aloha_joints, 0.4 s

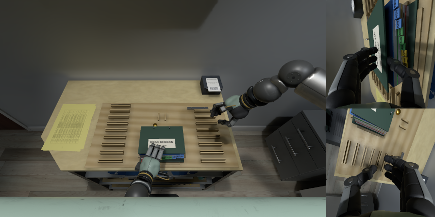R joints 50 63 -56 114 -74 -8 108, 480 -246 218, 15 34 -93, 89 36 27, 17, tips 0 -18 145, 23 17 146, 0 16 146, -23 16 146. L joints -16 27 -64 118 50 -26 0, 366 24 108, 82 -25 -51, -49 15 -86, 21, tips 0 22 144, 23 -16 146, 0 -16 147, -23 -16 146. Torso joints 897. Base. Head 0 55. Camera 126 -2 793, 57 0 -82, 0 -100 0
[-0.285, 0.463, -1.126, 2.056, 0.880, -0.447, -0.005, 0.17, 0.000, 0.022, 0.144, 0.023, -0.016, 0.146, 0.000, -0.016, 0.147, -0.023, -0.016, 0.146, 0.876, 1.107, -0.972, 1.994, -1.296, -0.137, 1.879, 0.13, 0.000, -0.018, 0.145, 0.023, 0.017, 0.146, 0.000, 0.016, 0.146, -0.023, 0.016, 0.146, 0.897, 0.000, 0.000, 0.000, 0.001, 0.959]

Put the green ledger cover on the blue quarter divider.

[-0.270, 0.612, -1.137, 2.148, 0.785, -0.461, -0.019, 0.15, 0.000, 0.019, 0.145, 0.023, -0.016, 0.146, 0.000, -0.016, 0.146, -0.023, -0.016, 0.146, 0.878, 1.103, -0.973, 1.990, -1.298, -0.138, 1.879, 0.13, 0.000, -0.018, 0.145, 0.023, 0.017, 0.146, 0.000, 0.017, 0.146, -0.023, 0.017, 0.146, 0.897, 0.000, 0.000, 0.000, 0.001, 0.959]
